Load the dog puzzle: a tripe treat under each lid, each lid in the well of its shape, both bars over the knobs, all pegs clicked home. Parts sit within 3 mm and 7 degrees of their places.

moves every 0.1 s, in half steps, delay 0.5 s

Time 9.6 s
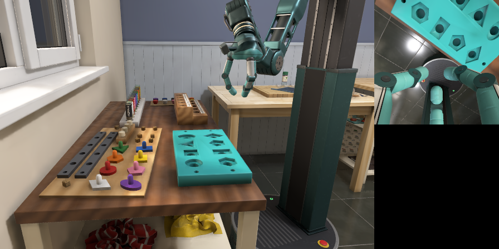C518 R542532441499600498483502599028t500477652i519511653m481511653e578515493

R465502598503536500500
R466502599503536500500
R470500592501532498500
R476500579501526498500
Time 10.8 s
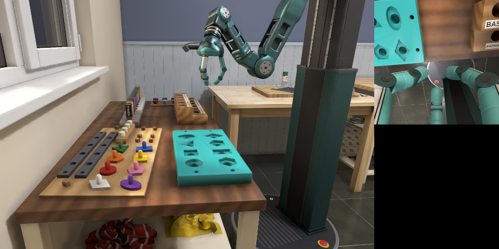C518 R523532493500600500550500587030t500477653i520512652m480512652e578521518

B500500509
B500500519
B500500529
R501500498 B500500538
B500500546
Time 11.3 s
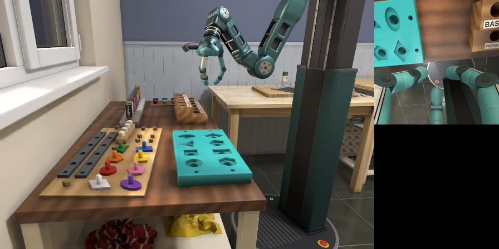C518 R523532493500600500550500586030t500477653i520512652m480512652e578521518

R501500498 B500500553
B500500560
B500500566
R501500498 B500500571
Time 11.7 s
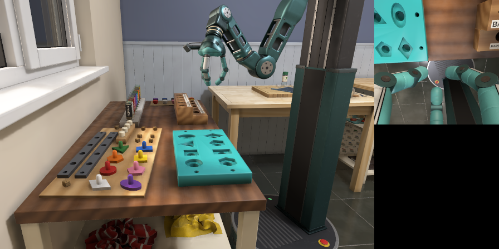C518 R525532488500600500546500589030t500477653i520512652m480512652e578521516

B500500576
B500500579
B500500581
B500500581
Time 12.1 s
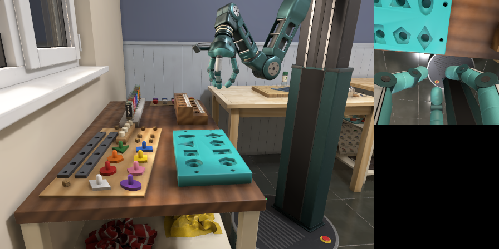C518 R533532472500600500531500595030t500477653i520512652m480512652e582521508

B500500582
B500500580
B500500577
B500500574
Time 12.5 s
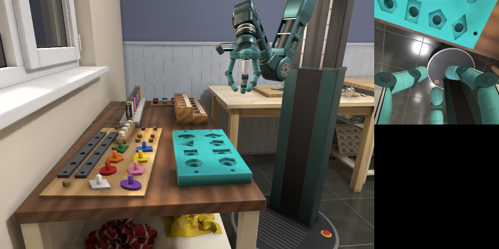C518 R552532450500600500506500600030t500477653i520512652m480512652e590521495

B500500569
B500500564
B500500557
B500500550
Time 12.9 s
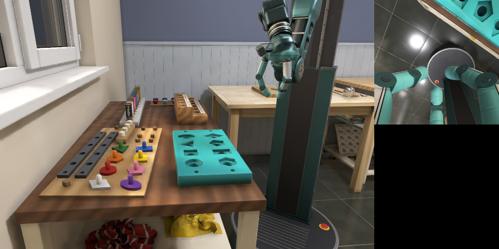C518 R571532435500600500485500599030t500477653i520512652m480512652e598521489

B500500542
R497500500 B500500533
B500500525
B500500515
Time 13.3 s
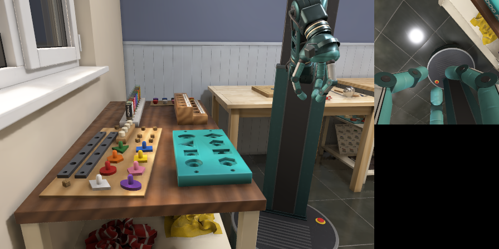C518 R595532424500600500462500593030t500477653i520512652m480512652e609521482

hold
B507500501
B518500500
R498502496 B532500500
